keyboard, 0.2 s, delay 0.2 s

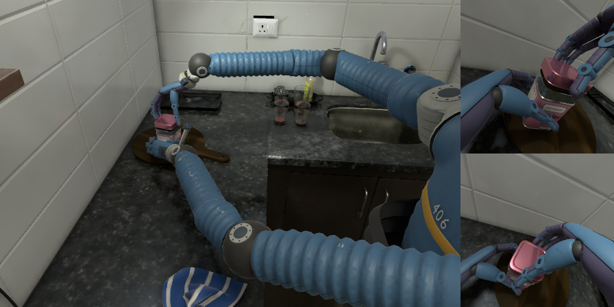R -234 620 1130, -17 94 -31, -91 -3 42, 82, tips 15 -10 143, 23 86 142, 6 87 142, -11 86 137. L -231 713 1120, 7 41 91, 100 1 -9, 80, tips 15 6 144, 23 -88 142, 6 -90 142, -11 -91 138. Camera 778, 0 57 82, 100 0 0

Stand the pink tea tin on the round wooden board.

R> f3 w1 l1 x15 L> x15
